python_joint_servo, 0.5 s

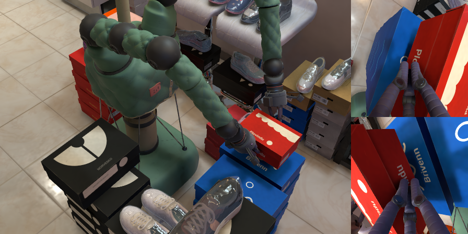R joints -1 73 -7 89 48 15 129, 641 24 646, 25 52 -82, 14 -86 -50, 7. L joints 16 53 11 92 109 10 107, 640 193 649, 48 -32 -82, 67 -47 58, 7. Torso joints 118. Camera 1041 -841 1807, -47 50 -73, 74 68 -1
right.servo_j([-0.024, 1.266, -0.128, 1.558, 0.840, 0.269, 2.250])
right.gripper.move(0.007)
left.servo_j([0.288, 0.920, 0.190, 1.605, 1.895, 0.169, 1.863])
left.gripper.move(0.007)
torso.move(0.118)

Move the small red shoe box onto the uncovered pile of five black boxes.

right.servo_j([-0.022, 1.239, -0.118, 1.586, 0.894, 0.268, 2.207])
right.gripper.move(0.009)
left.servo_j([0.274, 0.923, 0.169, 1.633, 1.855, 0.181, 1.897])
left.gripper.move(0.008)
